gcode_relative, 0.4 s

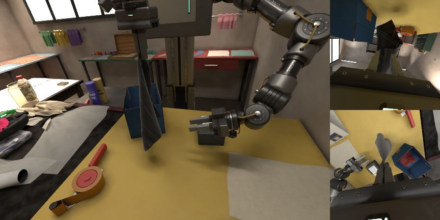R 497 -35 1254, 0 0 -100, -28 -96 0, 2. L 500 120 998, -1 -97 -24, 100 -1 0, 30. Base. Camera 957 141 1366, -81 -22 -54, -20 98 -8

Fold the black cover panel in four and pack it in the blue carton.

T1 G91 G1 X0.5 Y-0.3 Z-0.2 A0.0 B0.0 C-11.5 S0.2
T2 G91 G1 X-4.0 Y-0.8 Z10.9 A-0.4 B-0.2 C1.4 S30.4
